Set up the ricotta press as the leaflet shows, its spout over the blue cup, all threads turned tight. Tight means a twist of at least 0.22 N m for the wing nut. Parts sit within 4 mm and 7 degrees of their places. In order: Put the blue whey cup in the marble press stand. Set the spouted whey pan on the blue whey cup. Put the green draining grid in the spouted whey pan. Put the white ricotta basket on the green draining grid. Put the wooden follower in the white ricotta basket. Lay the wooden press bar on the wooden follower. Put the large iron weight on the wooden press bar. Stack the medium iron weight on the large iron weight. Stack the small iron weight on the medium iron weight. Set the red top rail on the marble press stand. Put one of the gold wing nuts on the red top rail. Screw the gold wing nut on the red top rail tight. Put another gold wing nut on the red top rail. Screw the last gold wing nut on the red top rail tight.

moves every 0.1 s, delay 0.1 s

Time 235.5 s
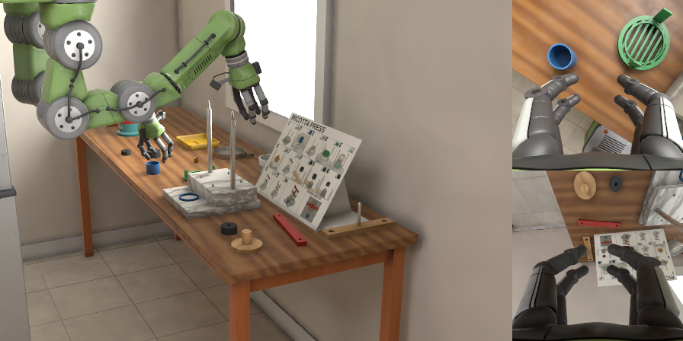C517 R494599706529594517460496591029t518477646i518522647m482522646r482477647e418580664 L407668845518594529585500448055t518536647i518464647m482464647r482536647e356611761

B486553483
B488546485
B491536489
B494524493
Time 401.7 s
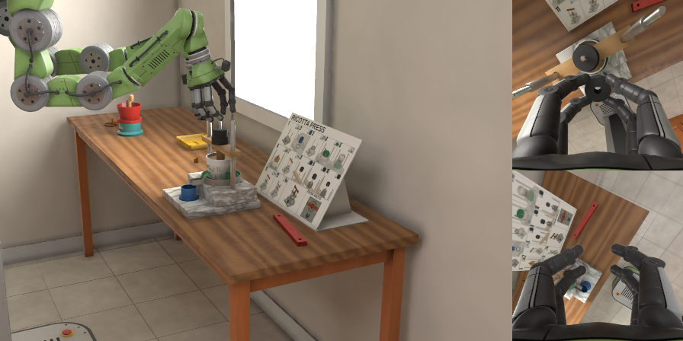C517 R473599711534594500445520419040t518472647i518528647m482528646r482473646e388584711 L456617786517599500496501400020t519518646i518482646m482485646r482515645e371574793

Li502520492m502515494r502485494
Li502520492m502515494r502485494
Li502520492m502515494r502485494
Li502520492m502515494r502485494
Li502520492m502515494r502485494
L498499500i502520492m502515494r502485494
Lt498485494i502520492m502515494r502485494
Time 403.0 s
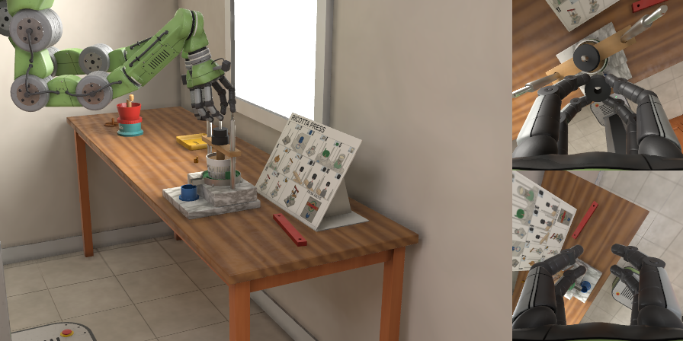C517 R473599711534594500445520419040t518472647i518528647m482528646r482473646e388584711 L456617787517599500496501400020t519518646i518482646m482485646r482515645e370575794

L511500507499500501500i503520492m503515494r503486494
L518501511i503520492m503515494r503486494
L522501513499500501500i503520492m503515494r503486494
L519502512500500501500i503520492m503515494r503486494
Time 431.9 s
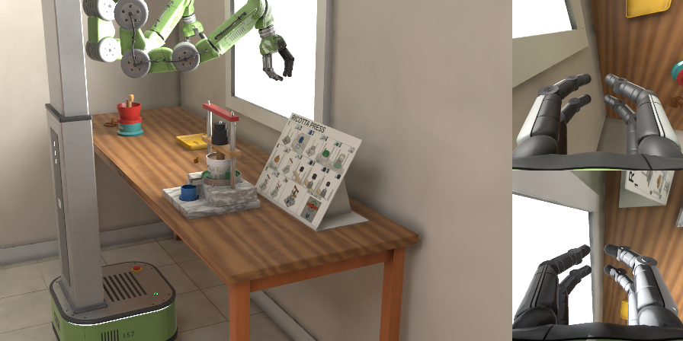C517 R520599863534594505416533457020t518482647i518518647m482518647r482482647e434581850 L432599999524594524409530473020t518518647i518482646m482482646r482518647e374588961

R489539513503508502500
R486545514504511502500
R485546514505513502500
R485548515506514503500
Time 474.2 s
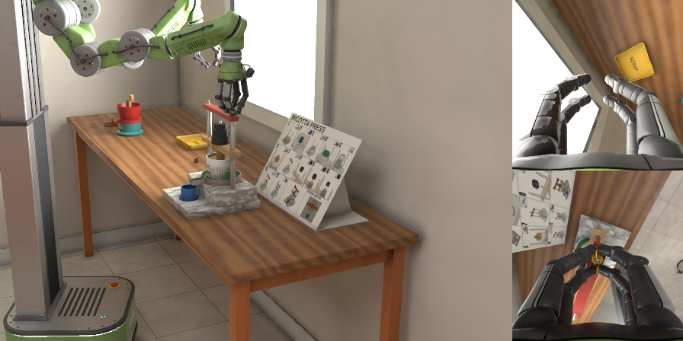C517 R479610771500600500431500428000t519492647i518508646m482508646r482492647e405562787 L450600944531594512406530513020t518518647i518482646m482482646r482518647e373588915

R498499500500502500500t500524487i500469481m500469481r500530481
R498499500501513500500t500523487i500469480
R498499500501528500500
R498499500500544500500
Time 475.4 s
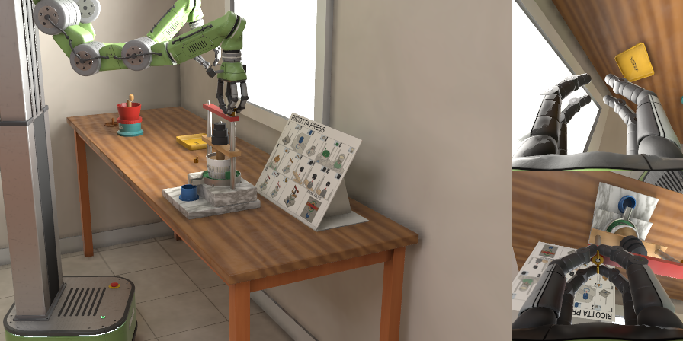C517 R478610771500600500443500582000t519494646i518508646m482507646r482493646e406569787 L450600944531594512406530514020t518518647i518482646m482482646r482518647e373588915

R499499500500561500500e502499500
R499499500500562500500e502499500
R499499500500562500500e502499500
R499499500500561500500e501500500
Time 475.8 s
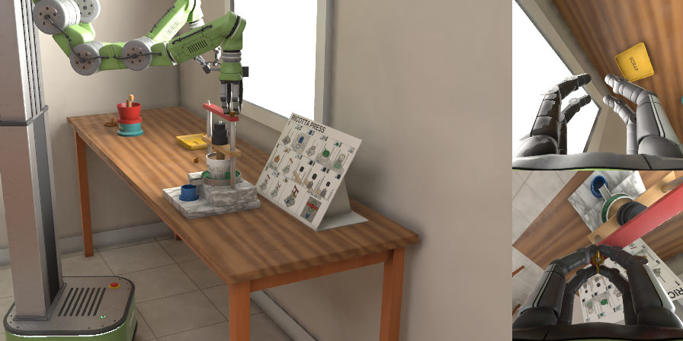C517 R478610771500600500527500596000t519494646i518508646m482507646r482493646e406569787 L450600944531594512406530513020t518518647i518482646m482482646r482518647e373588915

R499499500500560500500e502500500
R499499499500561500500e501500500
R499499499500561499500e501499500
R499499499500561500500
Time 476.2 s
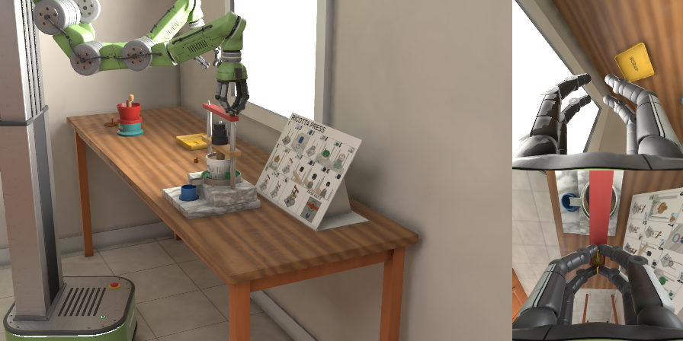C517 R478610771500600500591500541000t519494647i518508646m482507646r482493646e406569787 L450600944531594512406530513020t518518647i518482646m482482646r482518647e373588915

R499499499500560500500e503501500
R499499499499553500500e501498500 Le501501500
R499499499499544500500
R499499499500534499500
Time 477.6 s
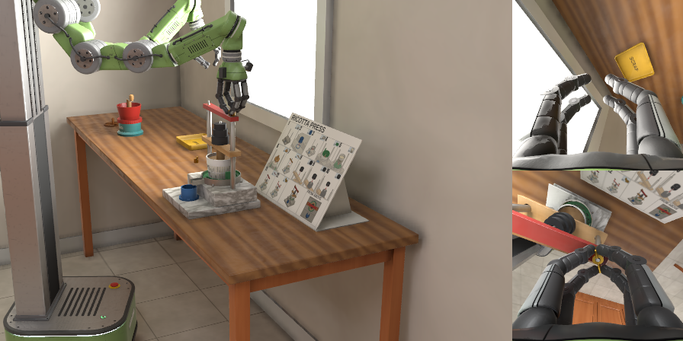C517 R479610771500600500578500437000t518490648i518506646m482511647r482495646e407571787 L450600944531594512406530513020t518518647i518482646m482482646r482518647e373588915

Rt500499499i500502499m500501499r500498499
Rt500495499i500506500m500505500r500494500
Rt501493499i500509501m500507500r500491501
Rt501495499m500505500
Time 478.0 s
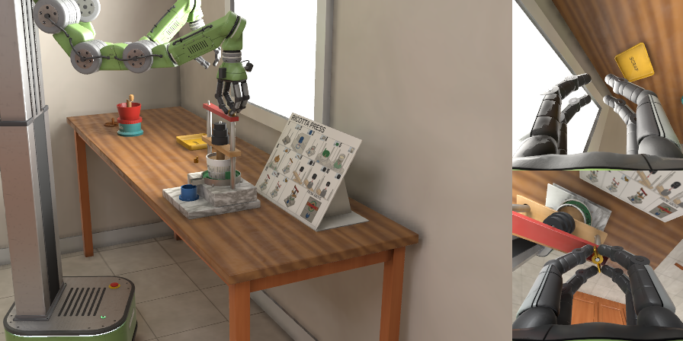C517 R478610771500600500577500437006t518487647i518509645m482514647r482492645e407571787 L450600944531594512406530514020t518518647i518482646m482482646r482518647e373588915

Rt500499500i500505501m500501500r500495501
Rt500501500
hold
R499499500r500499500
hold
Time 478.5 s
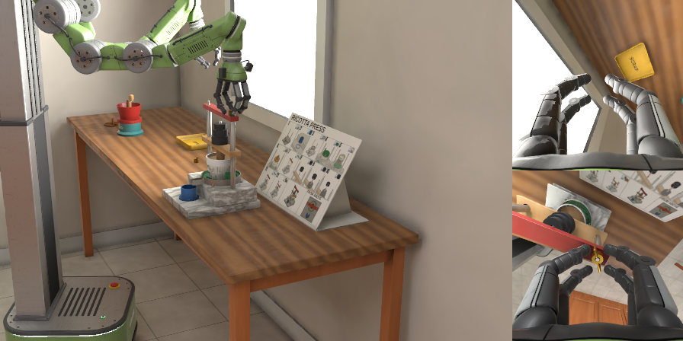C517 R479610771500600500577500437018t518483647i518516646m482517647r482484646e407571787 L450600944531594512406530514020t518518647i518482646m482482646r482518647e373588915

hold
R498489500 L497508495
R497479500 L495519489499500500500
R494476497499499498500 L492530482498500501500
R489481495498496497500 L491538478498501501500
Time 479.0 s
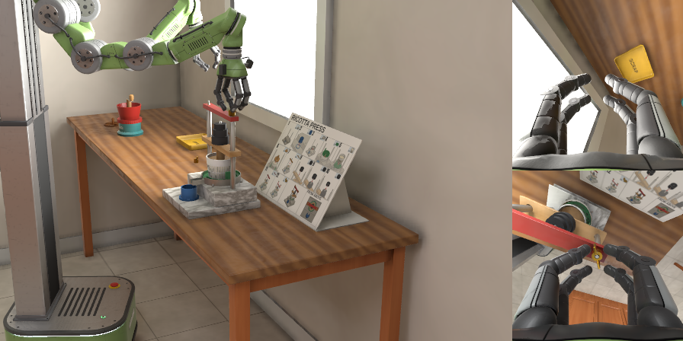C517 R479606771500600500577500437018t518483647i518516646m482517647r482483646e407568787 L450603941531594512405530513020t518518647i518482646m482482646r482518647e372591914

R483487491497493495500 L491543474498501501500
R478491487497491493500 L491545473498501500500
R472494483495489492500 L490545473497500501500
R468495481494487491500 L490546473497500501500
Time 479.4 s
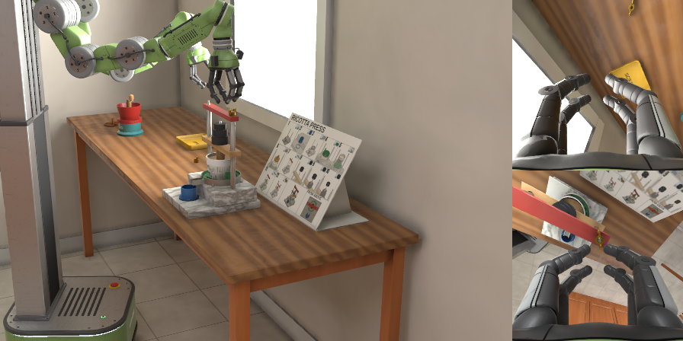C517 R473600767508600497582492444018t518483647i518516646m482517647r482483646e400569786 L446621931530595509405529513020t518518647i518482646m482482646r482518647e364601909

R465498479493486492500 L490545474498501501500
R464500479493486492500 L490546474498501502500
R466500479493487493500 L491545474497500505500
R469500481493489494500 L492545474497500508500
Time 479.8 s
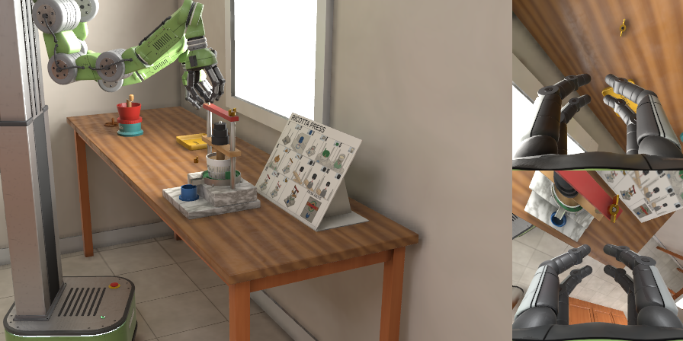C517 R460599759522597490589476462018t518483647i518517646m482517647r482483646e384579786 L443640920528596506405527513020t518518647i518482646m482482646r482518647e355609904

R476501486494491496500 L493545473498500510500
R483501490496494498500 L493545473498500511500
R492500495498497499500 L493542476498501512500
R497500498499499500500 L494537479498501511500
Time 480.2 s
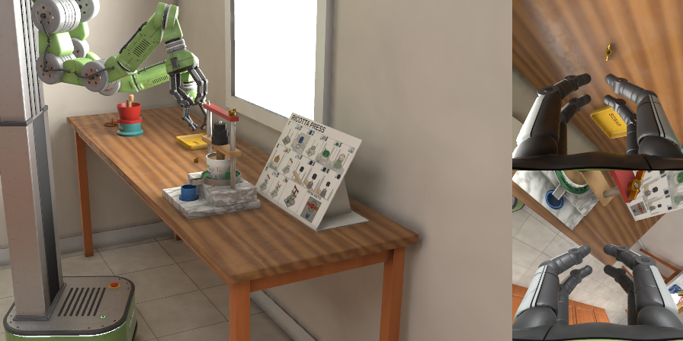C517 R450599752531594486591467476018t518483647i518517646m482517647r482483646e374586786 L439659909514599503402514512020t518518647i518482646m482482646r482518647e355612902

L495527484498500509500
L496518490498500506500
R498499501 L497508495
L497503498
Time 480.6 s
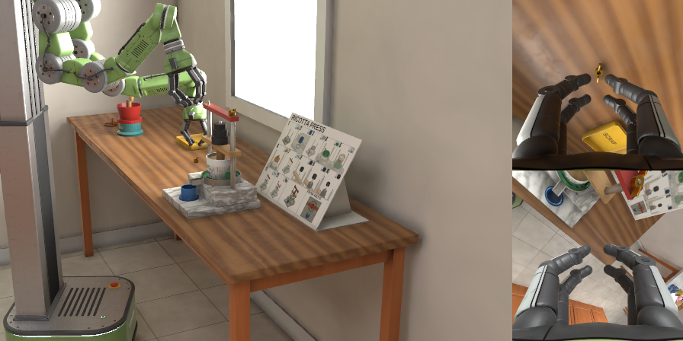C517 R449599751531594485591466478018t518483647i518517646m482517647r482483646e374586786 L437671902501600500401501512020t518518647i518482646m482482646r482518647e359612901

L498500500500500500500
hold
L500499500
hold
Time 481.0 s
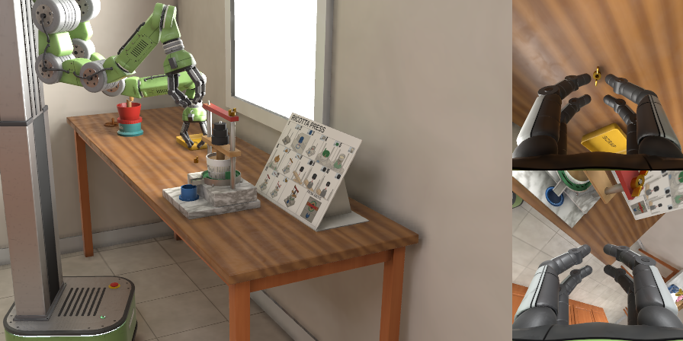C517 R449599751531594485591466477018t518483647i518517646m482517647r482483646e374586786 L437672901500600500401500513020t518518647i518482646m482482646r482518647e360612901

hold
hold
L499511502500502500500e501509500
L499522502500504500500
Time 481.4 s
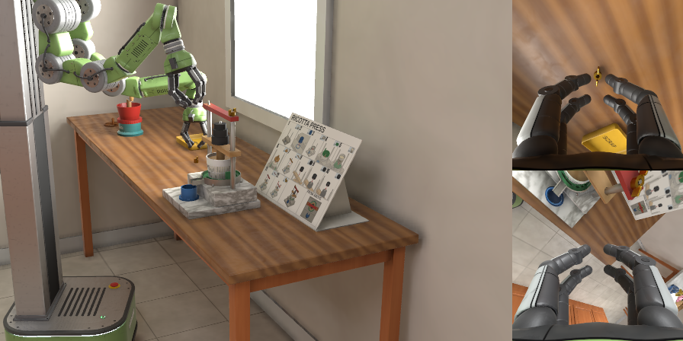C517 R449599751531594485592467478018t518483647i518517646m482517647r482483646e374586786 L437672901500600500401500513020t518518647i518482646m482482646r482518647e360612901

L500528502500504500500
L501526501500503499500
L499523501
L499516500
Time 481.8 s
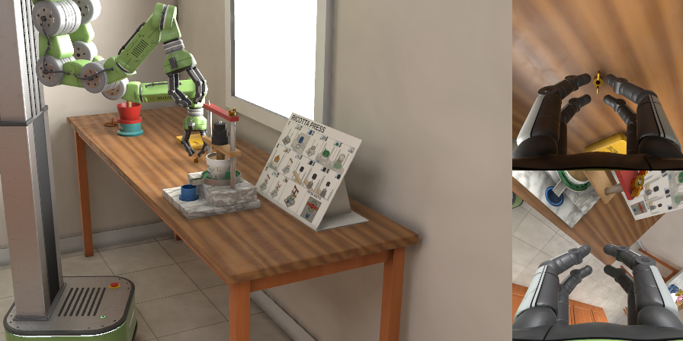C517 R449599751531594485591466478018t518483647i518517646m482517647r482483646e374587786 L437683901499600500402499518020t518518647i518482646m482482646r482518647e360616901

L498508500
hold
hold
Lt500497500i500502500m500502500r500497500
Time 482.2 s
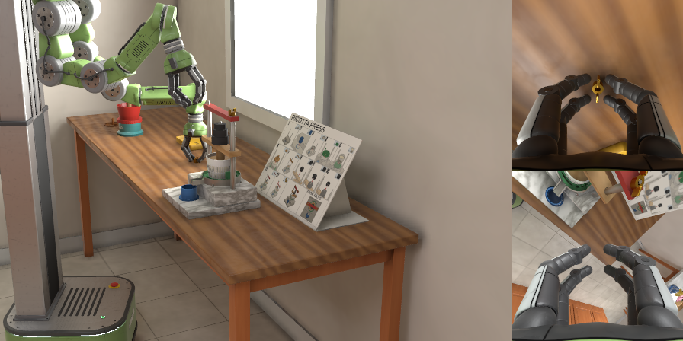C517 R449599751531594485591466478018t518483647i518517646m482517647r482483646e374587786 L437687901500600500402500518020t518518647i518482646m482482646r482518647e360617901

Lt500495500i500504500m500505500r500495500
Lt500495500r500495500
Lt500495500i500504500m500505500r500495500
Lt500495500i500504500m500505500r500495500
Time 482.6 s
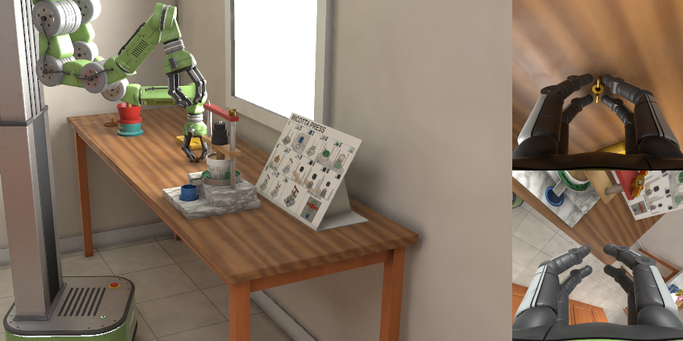C517 R449599751531594485591466478018t518483647i518517646m482517647r482483646e374587786 L437687901500600500402500518011t518513647i518486646m482486646r482513647e360617901

Lt500495500i500504500m500505500r500495500
Lt500495500i500504500m500505500r500495500
Lt500495500i500504500m500505500r500495500
Lt500499500i500501500m500501500r500498500
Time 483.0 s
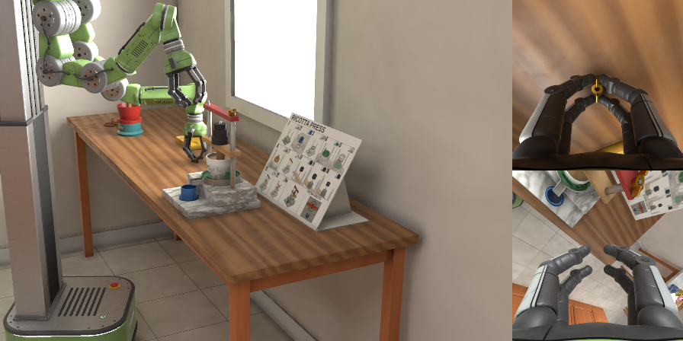C517 R449599751531594485591466478018t518483647i518517646m482517647r482483646e374587786 L437687901500600500402500518002t518508647i518490647m482491647r482509647e360617901

Lt500492496i500512495m500512494r500487494
Lt500484490i500524487m500524486r500475485
Lt500478487i500531481m500531480r500468479
hold
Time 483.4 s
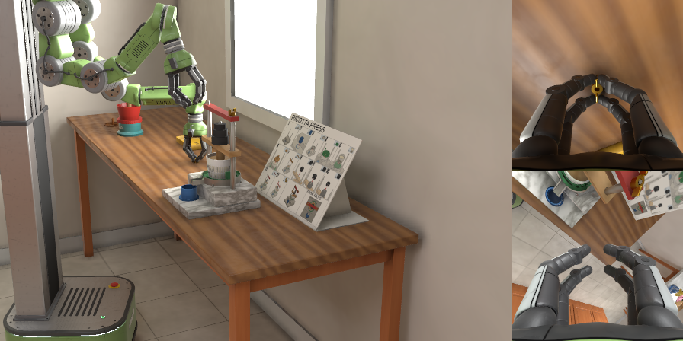C517 R449599751531594485591466477018t518483647i518517646m482517647r482483646e374587786 L437687901500600500402500518000t518505646i518491646m482492646r482507646e360617901

Lt500480488r500470481
Li500529482
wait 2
L500491500
L500481500
L500476498499499499500
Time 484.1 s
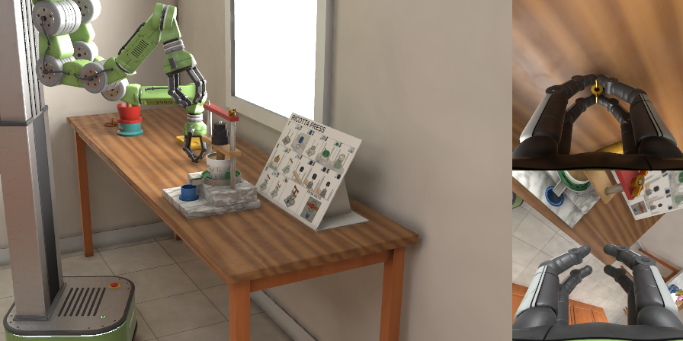C517 R449599751531594485591466478018t518483647i518517646m482517647r482483646e374587786 L437686901500600500402500518000t518505646i518492646m482493646r482506646e360616901

L499475496499498499500
L500472490499495497500
L500470483498492496500
L501466475497488494500
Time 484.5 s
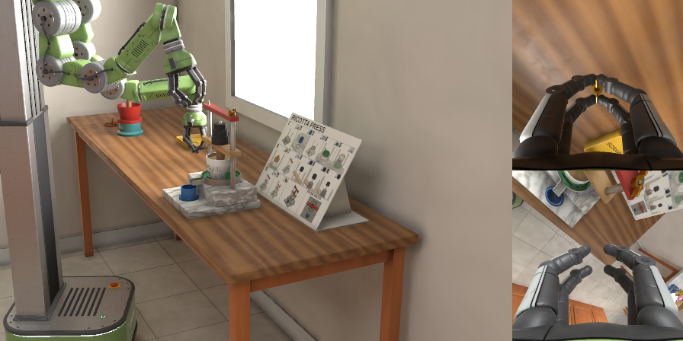C517 R449599752531594485591466478018t518483647i518517646m482517647r482483646e374587786 L437676899503600499401503515000t518505646i518492646m482493646r482506646e358615901

L501463469496486493500
L501462466495485492500
L501462465494484492500
L502461465494484493500
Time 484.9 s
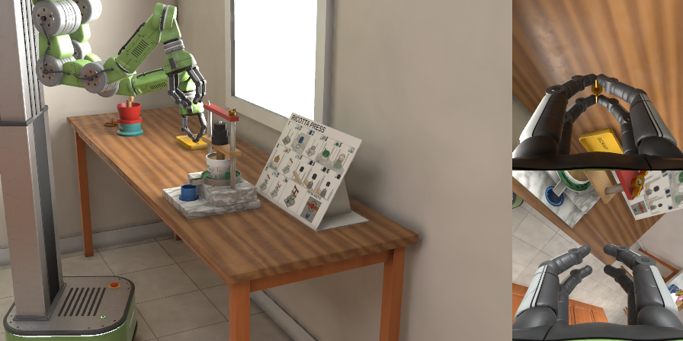C517 R449599751531594485592467477018t518483647i518517646m482517647r482483646e374587786 L438661887513599496401513495000t518505646i518492646m482493646r482506646e354612899

L502461465493484493500
L502462465493484494500
L502463465492483495500
L502464464492483497500e510491490
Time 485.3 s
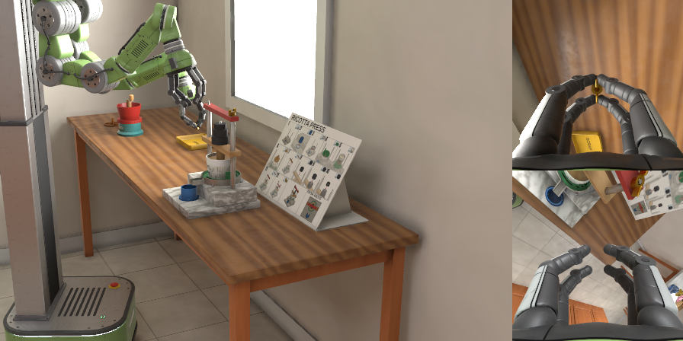C517 R449599751531594485592467477018t518483647i518517646m482517647r482483646e374587786 L440645872525596492407522471000t518505646i518492646m482493646r482506646e353608896

L502466464491483499500
L503466463492483501500
L504467462494484504500
L504466460496484507500
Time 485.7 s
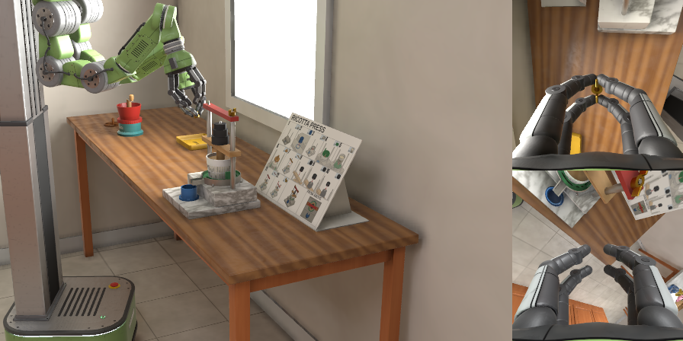C517 R449599751531594485591466478018t518483647i518517646m482517647r482483646e374587786 L441630856530595488418519447000t518505646i518492646m482493646r482506646e358603891

L504466459498484510500
L505466459500485512500
L505466460502486512500
L506468461503487512500
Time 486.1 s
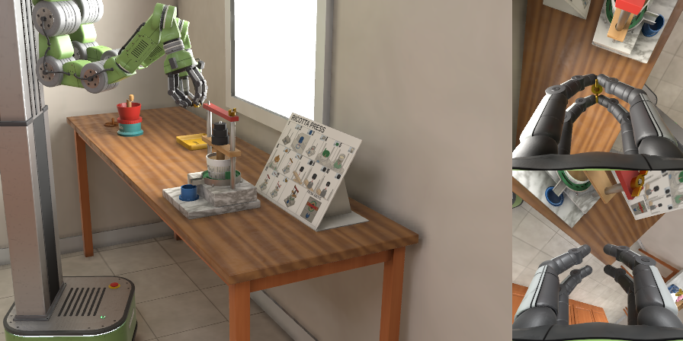C517 R449599751531594485591466478018t518483647i518517646m482517647r482483646e374587786 L443617839519598491430508429000t518505646i518492646m482493646r482506646e370587880

L507471463503488511500
L510478467503490509500
L512486472502492507500
L512495480501495504500
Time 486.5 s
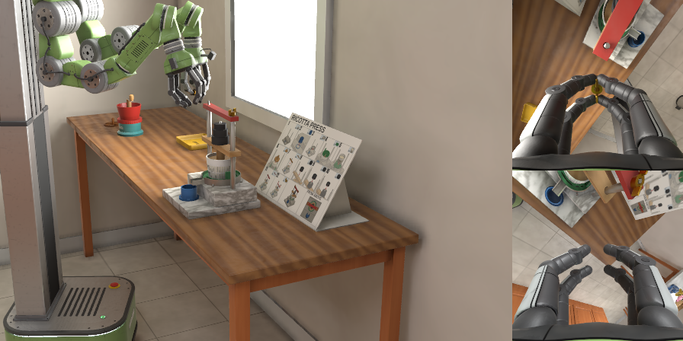C517 R449599751531594485591466477018t518483647i518517646m482517647r482483646e374587786 L447605824504600499443502418000t518505646i518492646m482493646r482506646e383565867

L511500488
L507503496
L503502500
hold
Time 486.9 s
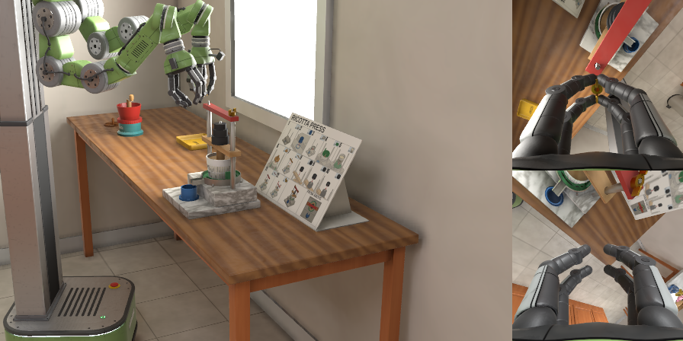C517 R449599751531594485591466478018t518483647i518517646m482517647r482483646e374587786 L451604817500600501446500416000t518505646i518492646m482493646r482506646e390559861

hold
L499500501
hold
L499500501
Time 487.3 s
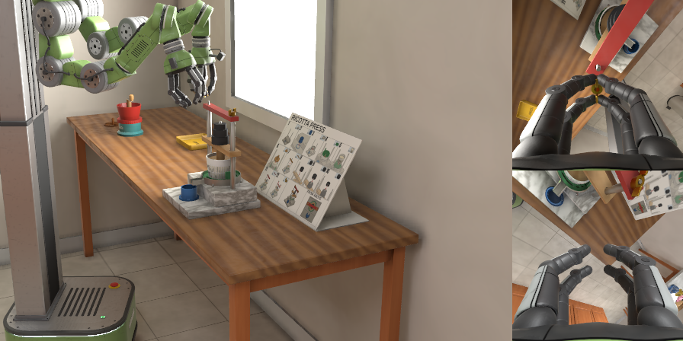C517 R449599751531594485591466478018t518483647i518517646m482517647r482483646e374587786 L452605817500600500446500416000t518505646i518492646m482493646r482506646e390559861

hold
hold
hold
hold
hold
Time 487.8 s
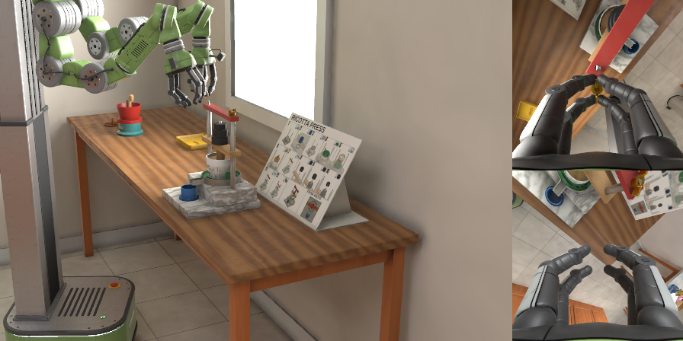C517 R449599751531594486591466477018t518483647i518517646m482517647r482483646e374587786 L452605817501600500446500416000t518505646i518492646m482493646r482506646e390559861

hold
L498498502
hold
hold
hold
L499499501
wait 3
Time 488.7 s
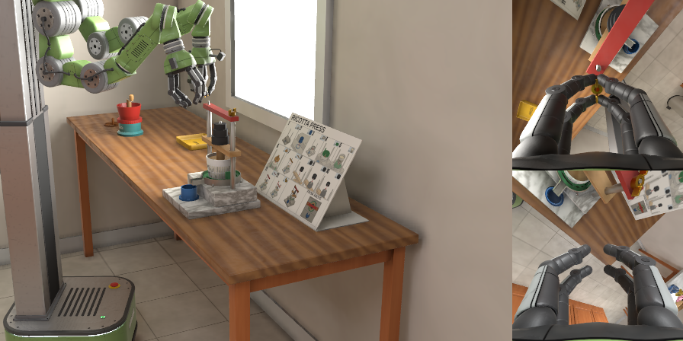C517 R449599751531594486591466477018t518483647i518517646m482517647r482483646e374587786 L452605817501600500446500416000t518505646i518492646m482493646r482506646e390559861

hold
L502500499
L506501496
L509502493
L508502493
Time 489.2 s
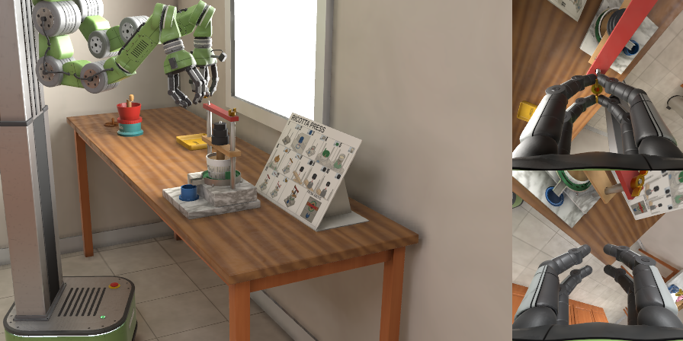C517 R449599751531594485591466478018t518483647i518517646m482517647r482483646e374587786 L454605816500600500446500416000t518505646i518492646m482493646r482506646e391558860

L506502495
L503502497
L501502500e504503498
L499502501e503505499
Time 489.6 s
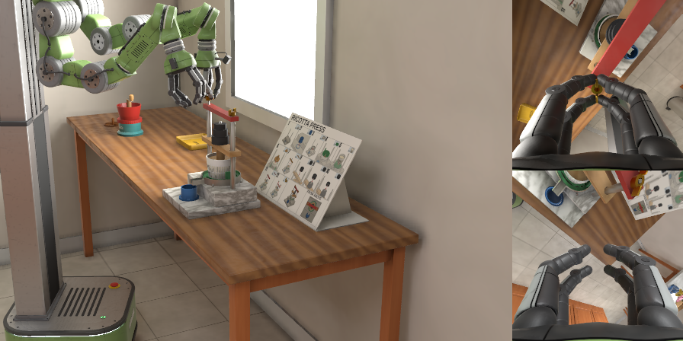C517 R449599751531594486591466477018t518483647i518517646m482517647r482483646e374587786 L457607813500600500446500416000t518505646i518492646m482493646r482506646e394557858

Re502499499 L498504502e502506499
L498504501
L499505501
L499506501
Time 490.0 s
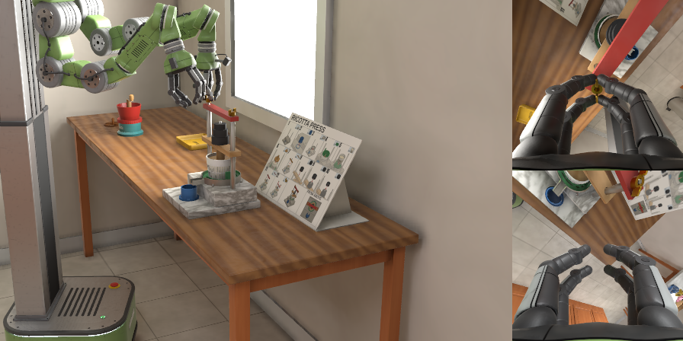C517 R449599751531594486591467478018t518483647i518517646m482517647r482483646e374587786 L457609813501600500446500416000t518505646i518492646m482493646r482506646e394559858

hold
hold
L498503501
Lt500481489i500530482m500529482
L498503501500501500500
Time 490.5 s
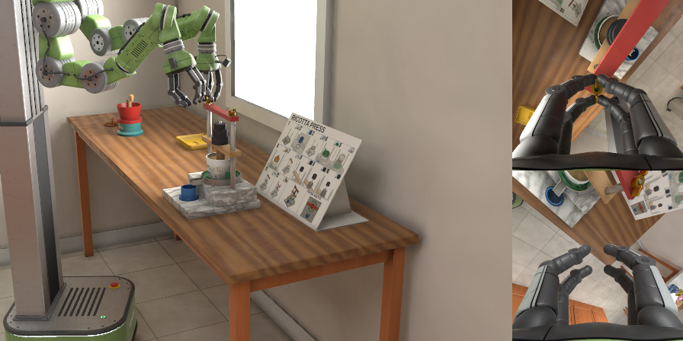C517 R449599751531594486591466477018t518483647i518517646m482517647r482483646e374587786 L457609813501600500446500416000t518505646i518492646m482493646r482506646e394560858

L498503502500509500500
L498503502500520501500
L498503502500534501500
L498503502500544500500
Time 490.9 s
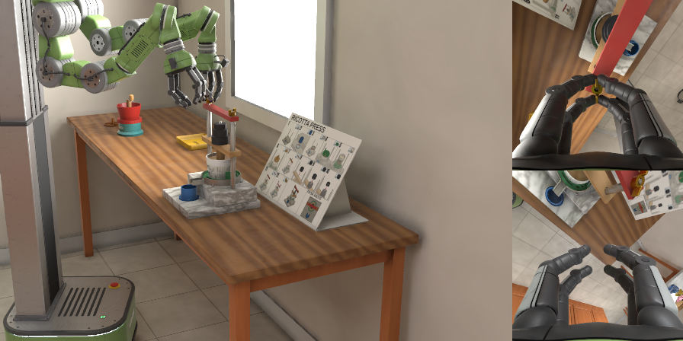C517 R449599751531594486591466477018t518483647i518517646m482517647r482483646e374587786 L457609813500600500431500427000t518505646i518492646m482493646r482506646e395561858

L498503502500552500500
L498503502500556500500t500485492i500523487m500523488r500477487
L498503502500559500500t500495498i500509497m500508497r500492497
L498503501500560500500t500501500i500499500m500499500r500501500
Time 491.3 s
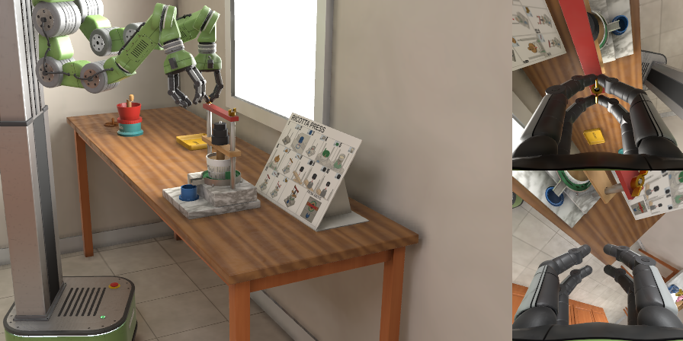C517 R449599751531594485591466477018t518483647i518517646m482517647r482483646e374587786 L457609813501600499400500493000t518505646i518491646m482493646r482507646e395564858

L498503501501560500500t500501500i500499500m500499500r500501500
L498502501501560500500t500502500i500499500m500498500r500501500
L498500501500560500500t500502500i500499500m500498500r500501500
L499498501500559500500t500506500i500497499m500495500r500504499
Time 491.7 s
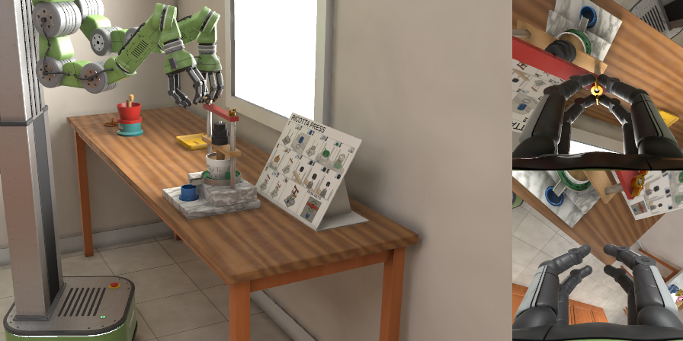C517 R449599751531594486591466477018t518483647i518517646m482517647r482483646e374587786 L457610813500600500430500571003t518508646i518488647m482491646r482510647e396567857

L499497501501559500500i500495499m500496500r500505499
L499496501501560500500t500504500r500504499
L498498501500559500500t500502500i500497500e502499499
L498498502500559500500
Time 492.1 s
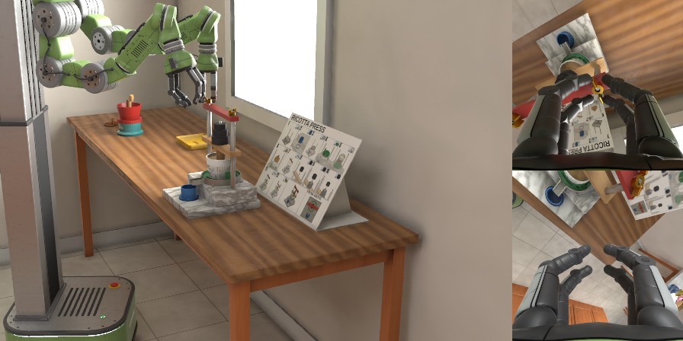C517 R449599751531594485591466477018t518483647i518517646m482517647r482483646e374587786 L457609813500600500507500600015t518513646i518482646m482487646r482517647e397569856

L498499502500559500500m500499500e502500500
L499498501500554500500r500497499e502498500
L499493501500527500500i500501500r500496499
L498486501500495500500i500502500r500495499
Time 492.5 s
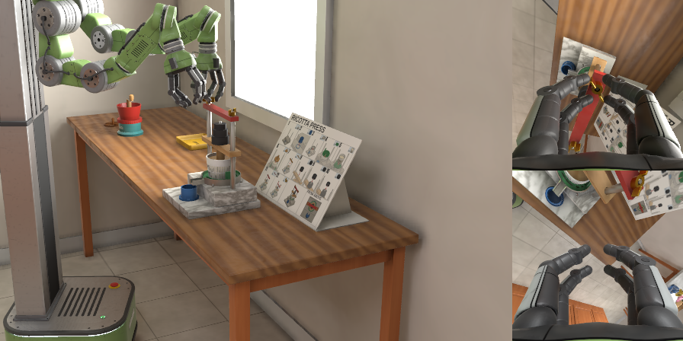C517 R449599751531594486591466477018t518483647i518517646m482517647r482483646e374587786 L457609813500600500575500566017t518514646i518481646m482486646r482518647e397569857

L498484501500468500500i500503500
L497486501500452500500i500503500r500495499
L498492502500443500500i500503500r500499500
L498497502500440500500
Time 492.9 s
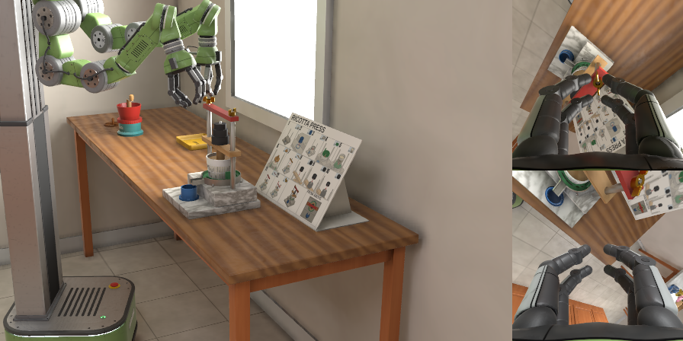C517 R449599751531594486591466477018t518483647i518517646m482517647r482483646e374587786 L457603813500600500534500594015t518514646i518483647m482486646r482513646e397563857

L499499502500438500500i500502500r500501501
L499499501500438499500
L499499501500438499500e500493500
L498499501500438500500e501498500
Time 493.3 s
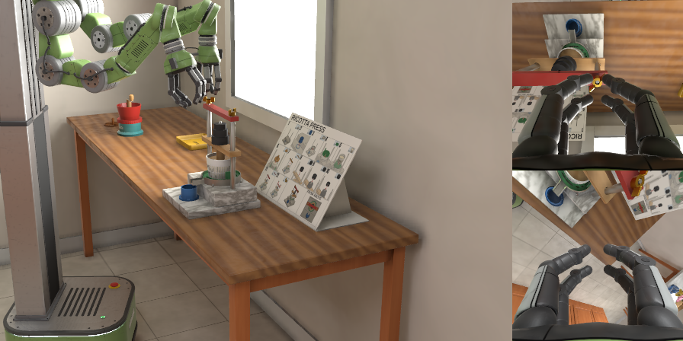C517 R449599751531594486592467477018t518483647i518517646m482517647r482483646e374587786 L457603813500600501449500586013t518514646i518485646m482486646r482514647e395556857

L498499502500438500500e502500500
L498499502500438500500e501501500
L498500502499438500500e501501500
L499499501499438500500e501500500
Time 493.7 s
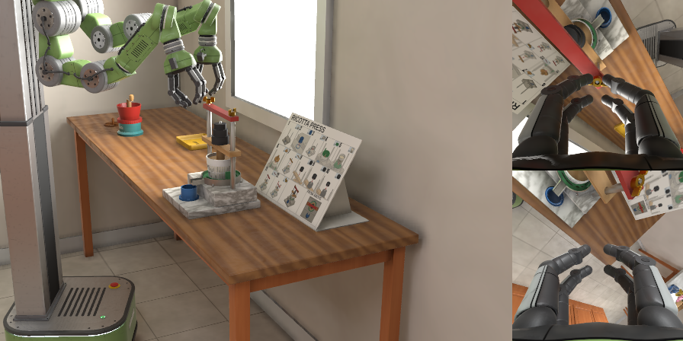C517 R449599751531594486591466477018t518483647i518517646m482517647r482483646e374587786 L457603813499600501401499515012t518514646i518486646m482486646r482514647e395556857

L499499501500438499500e501500500
L498500501500440500500
L498503501500448500500
L498507502500460500500
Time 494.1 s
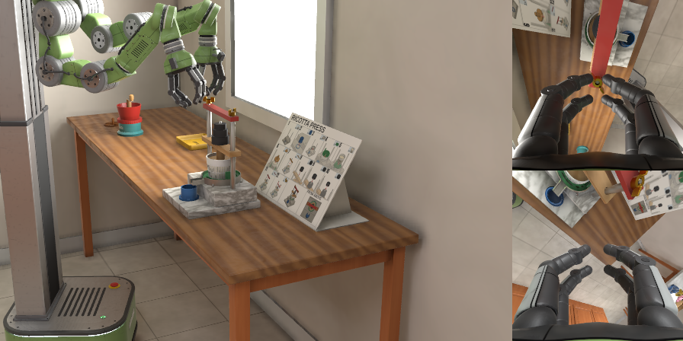C517 R449599751531594486591466477018t518483647i518517646m482517647r482483646e374587786 L457603813499600500425499434012t518514646i518486646m482486646r482514647e395555858

L498512502500482500500
L498513502500504500500
L499509501500530499500
L499504501500549499500
